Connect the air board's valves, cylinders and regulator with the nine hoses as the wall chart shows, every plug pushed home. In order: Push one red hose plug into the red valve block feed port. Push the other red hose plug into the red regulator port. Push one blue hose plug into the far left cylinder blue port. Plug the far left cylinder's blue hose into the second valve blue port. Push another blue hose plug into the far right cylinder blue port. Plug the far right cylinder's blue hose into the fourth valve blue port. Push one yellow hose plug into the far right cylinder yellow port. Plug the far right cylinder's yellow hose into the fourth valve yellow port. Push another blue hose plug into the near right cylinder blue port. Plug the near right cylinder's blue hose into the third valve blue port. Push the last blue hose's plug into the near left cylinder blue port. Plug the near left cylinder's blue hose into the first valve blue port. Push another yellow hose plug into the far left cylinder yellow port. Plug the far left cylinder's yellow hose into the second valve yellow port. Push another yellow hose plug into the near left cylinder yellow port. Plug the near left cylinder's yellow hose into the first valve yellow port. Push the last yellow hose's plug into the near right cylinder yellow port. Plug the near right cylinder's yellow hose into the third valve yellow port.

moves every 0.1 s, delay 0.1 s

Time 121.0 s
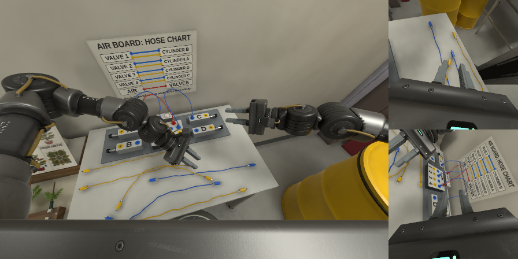C553 R531590338413531538496418558028e646561278 L503628305567570474463500407027e399559326 E500553

R539482501457511519500 L517517495
R541482501456512517500 L513516496
R544481501457512516500 L509514497
R544481502464511513500 L506512498
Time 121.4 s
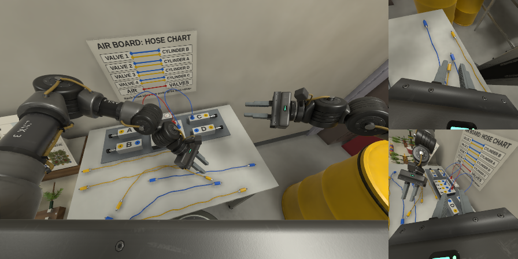C553 R547584339410528534523465591028e652556265 L510635303565571472461500408027e407564328 E500553

R541483502473508510500 L503511499
R533486502484505506500 L502508499
R525490501492503503500 L501506500
R515493501497501501500 L501504500
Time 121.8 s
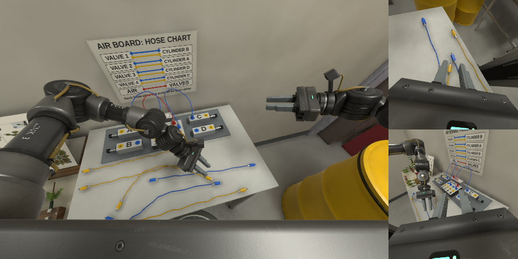C553 R562577339410528534535499594028e654553256 L511639302565571472461500408027e408567328 E500553

R509496501 L500503500
R504498501
L500501500
hold
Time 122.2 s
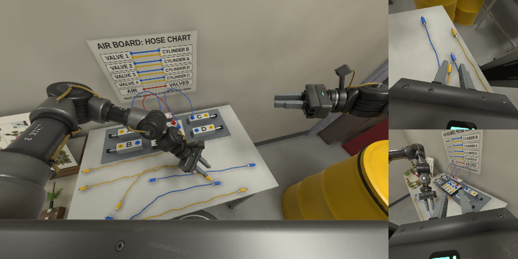C553 R566576339410528534535501594028e655552255 L512640302565571472461500408027e408568328 E500553

hold
hold
L501508499
L502517499
L504527498500498500500
